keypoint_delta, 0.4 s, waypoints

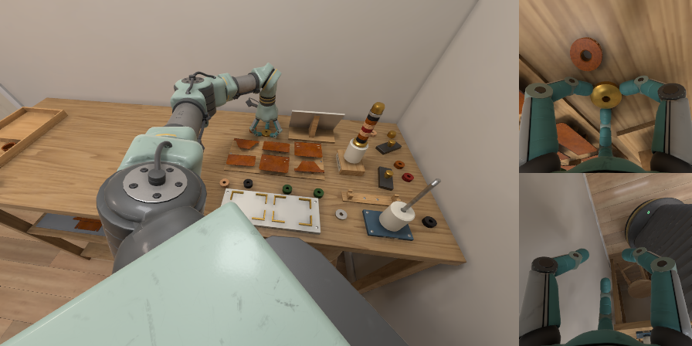R 381 430 -400, 0 100 0, -62 0 79, 56, tips 0 -36 147, 31 18 147, -31 18 147. L 29 545 664, 0 100 0, 12 0 99, 41, tips 0 30 133, 25 -14 133, -24 -14 133. Base. Head 52 51. Camera 545, 0 77 63, 100 0 0

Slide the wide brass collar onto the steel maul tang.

R500500501497500503503500495t500500500i500500500m500500500 L500502501497500481502500518t500493497i489507493m511506494 B500500500
